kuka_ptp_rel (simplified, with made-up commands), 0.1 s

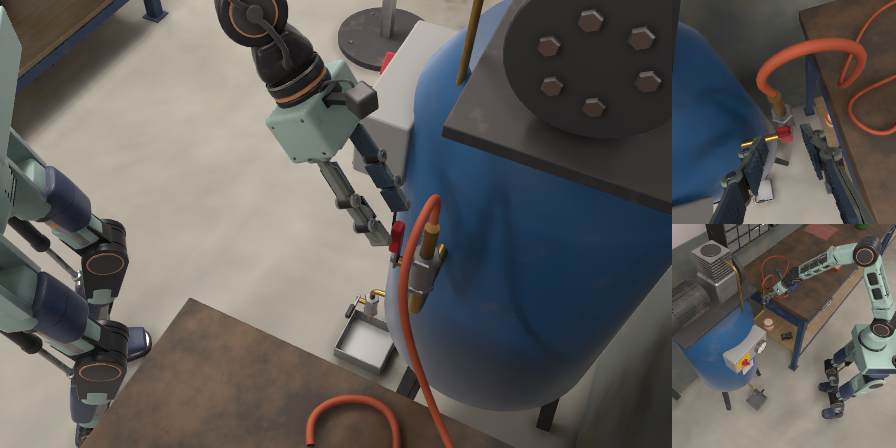R joints 35 30 8 106 -40 13 44, 575 -329 1041, 45 -34 -82, -60 -80 1, 46. Torso joints 426. Camera 415 -769 1628, 14 59 -80, 98 -20 2

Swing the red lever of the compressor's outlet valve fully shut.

PTP_REL {A1 0.00, A2 0.75, A3 -0.09, A4 -0.68, A5 -0.05, A6 -0.09, A7 -0.05}
